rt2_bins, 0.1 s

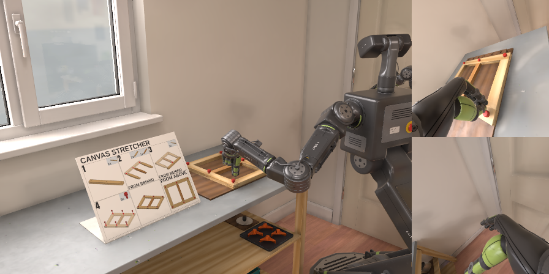R 417 -353 289, 35 71 -61, 80 -57 -20, 96, tips 15 -12 123, 21 106 124, 4 106 125, -13 107 122, -28 104 102. L 298 514 68, 7 -4 -100, -88 47 -8, 0, tips 15 -42 124, 24 -50 126, 6 -50 125, -10 -42 57, -22 -42 52. Base. Camera -1043 1278 712, 86 -41 -30, -43 -90 -2

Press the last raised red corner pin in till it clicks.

0 128 128 128 128 128 128 0 128 128 128 128 128 128 128 128 128 128 128 128 128 128 128 128 130 127 128 128 128 254 128 128 128 128 128 128 128 128 128 128 128 128 128 128 128 128 128 128
